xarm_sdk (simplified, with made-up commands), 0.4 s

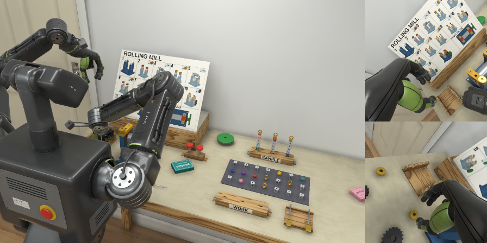R 399 122 65, 0 0 -100, 87 50 0, 35, tips 15 22 124, 24 72 126, 6 71 126, -10 40 66, -21 39 60. L 456 161 341, 0 -1 -100, -97 26 0, 34, tips 15 -22 125, 23 -72 125, 6 -71 125, -10 -40 66, -21 -39 59. Base. Camera -484 -546 821, 81 29 -51, 35 -94 2
right.set_servo_cartesian([399.1, 121.7, 64.5, 180.0, 0.2, 120.0])
right.set_gripper_position(306)
right.move_thumb(15.0, 22.0, 124.2)
right.move_index(24.1, 71.6, 125.5)
right.move_middle(5.8, 71.4, 125.5)
right.move_ring(-9.8, 40.3, 66.0)
right.move_little(-21.5, 38.8, 59.9)
left.set_servo_cartesian([455.5, 161.4, 341.4, 179.9, -0.3, -104.9])
left.set_gripper_position(301)
left.move_thumb(15.1, -22.4, 124.8)
left.move_index(23.4, -71.6, 125.2)
left.move_middle(6.1, -71.3, 125.4)
left.move_ring(-9.9, -40.5, 65.6)
left.move_little(-21.2, -38.8, 59.3)
base.move(0.0, 0.0, 0.0)

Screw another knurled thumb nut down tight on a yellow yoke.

right.set_servo_cartesian([396.7, 119.7, 40.9, 179.8, 0.2, 120.0])
right.move_thumb(15.0, 21.5, 124.2)
right.move_index(23.3, 72.6, 125.5)
right.move_middle(5.7, 71.5, 125.6)
right.move_ring(-9.8, 40.4, 66.1)
right.move_little(-21.3, 38.8, 60.0)
left.set_servo_cartesian([455.2, 161.2, 341.4, 179.9, -0.3, -104.9])
left.set_gripper_position(304)
left.move_thumb(15.7, -21.6, 124.6)
left.move_index(23.3, -71.8, 125.9)
left.move_middle(6.0, -71.2, 125.6)
left.move_ring(-10.0, -40.6, 65.0)
left.move_little(-20.9, -38.8, 59.3)
base.move(0.0, -0.1, 0.0)
